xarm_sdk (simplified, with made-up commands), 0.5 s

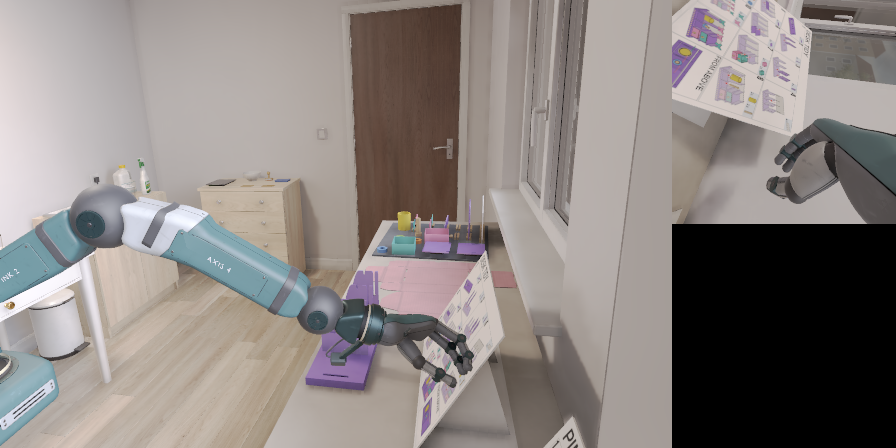R 154 -815 231, -42 -72 -56, 77 -60 20, 18, tips 15 30 124, 21 63 125, 4 64 126. Base. Camera -507 -769 669, 94 19 -28, 18 -98 -5
arm.set_servo_cartesian([154.1, -815.5, 231.0, 160.3, 53.7, 36.0])
arm.set_gripper_position(163)
arm.move_thumb(15.0, 30.1, 124.4)
arm.move_index(21.0, 63.2, 125.0)
arm.move_middle(3.6, 63.8, 125.7)
base.move(0.0, 0.0, 0.0)

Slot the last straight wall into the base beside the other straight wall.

arm.set_servo_cartesian([154.9, -815.7, 230.9, 160.4, 53.8, 36.0])
arm.set_gripper_position(165)
arm.move_thumb(15.6, 29.5, 124.4)
arm.move_index(21.6, 64.1, 125.1)
base.move(115.5, 1.2, 1.2)
